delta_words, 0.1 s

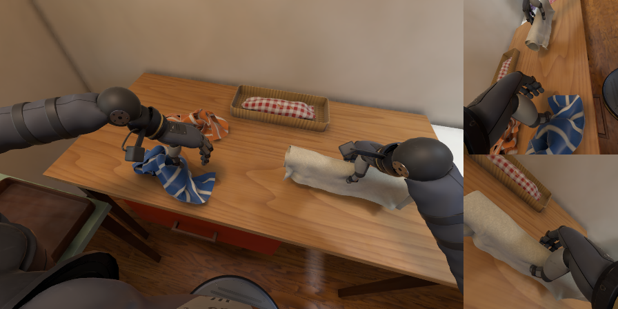R 323 459 302, 1 100 0, 25 -1 97, 43, tips 17 19 124, 21 76 125, 4 76 125, -13 76 121, -27 72 109. L -105 435 314, -1 100 0, -96 -1 -27, 44, tips 14 -17 124, 21 -76 125, 4 -77 125, -12 -77 122, -28 -79 109. Base. Head 15 52. Camera 1408, 0 79 62, 100 0 0

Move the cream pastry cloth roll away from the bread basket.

R right 22 up 3 near 5 tipaway 0 close 15t501527493i500485497m500491498r500497499l500499500 L right 0t500500500i500501500m500500500r500500500l500500499 B500500500
